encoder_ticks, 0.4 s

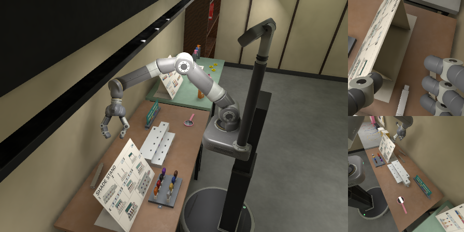R joints -14 40 10 77 11 77 -38, 616 379 1173, -19 55 -82, 92 39 5, 53, tips 0 -44 176, 30 32 178, 0 32 178, -30 32 178. Torso joints 884. Base. Camera -116 1269 2100, 31 -75 -58, -92 -40 3
1888,2507,2163,2922,2168,2921,1616,53,0,-44,176,30,32,178,0,32,178,-30,32,178,884,0,0,2048

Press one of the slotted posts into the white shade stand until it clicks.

1750,2632,2087,2751,2061,2880,1766,39,0,-35,176,30,30,178,0,30,178,-30,30,178,884,0,0,2048
